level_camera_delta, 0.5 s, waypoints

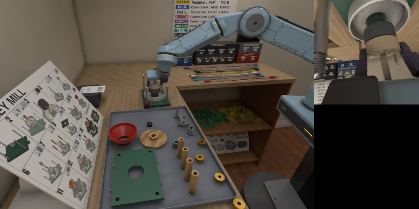R 17 365 841, -13 85 51, -97 0 -25, 57. Camera 451, 0 50 86, 100 0 0

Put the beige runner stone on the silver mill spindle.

R500502500500500499510
